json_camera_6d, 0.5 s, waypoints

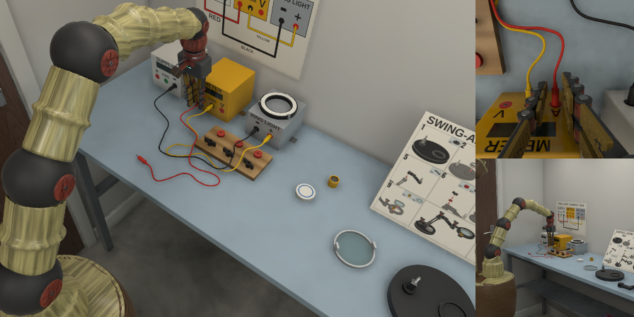R -133 -187 1210, -5 63 78, -83 -45 31, 22. Base. Camera 843, 9 -67 -74
{"arm": {"position": [-0.133, -0.187, 1.210], "rotation": [-0.550, 0.634, -0.544, -0.834, -0.454, 0.313], "gripper": 0.022}, "base": [0.000, 0.000, 0.000]}

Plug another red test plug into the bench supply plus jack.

{"arm": {"position": [-0.188, -0.150, 1.102], "rotation": [-0.172, 0.941, -0.292, -0.981, -0.137, 0.136], "gripper": 0.032}, "base": [0.000, 0.000, 0.000]}
